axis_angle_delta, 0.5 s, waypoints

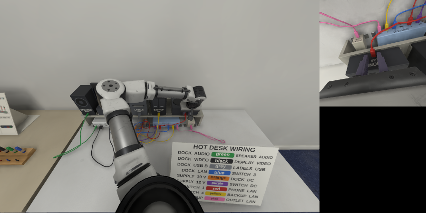R 732 -174 169, 37 0 -93, 0 100 0, 25. Base. Head 0 43. Camera 253 0 671, 73 0 -68, 0 -100 0

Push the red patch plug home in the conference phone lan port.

position: 0.1 0.0 -1.9; rotation: -0.90 -0.44 -0.05 0.1
base: 0.0 0.0 0.0
